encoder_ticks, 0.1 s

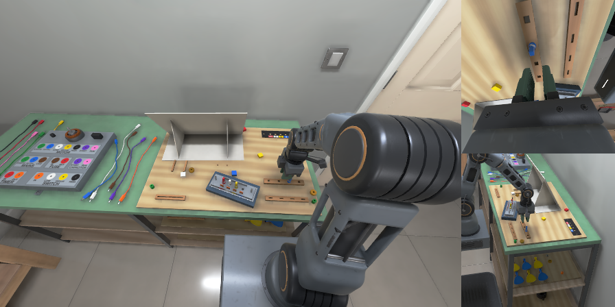R joints 6 10 128 1 43 -98, 397 -36 90, -1 1 -100, -100 -1 1, 18. Torso joints 437. Base. Head 2 50. Camera 17 169 661, 64 2 -77, 4 -100 0
2121,2159,3507,2056,2533,936,18,437,0,0,2048,2073,2619

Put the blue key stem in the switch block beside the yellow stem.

2163,2186,3493,2048,2516,875,18,437,0,0,2048,2073,2618
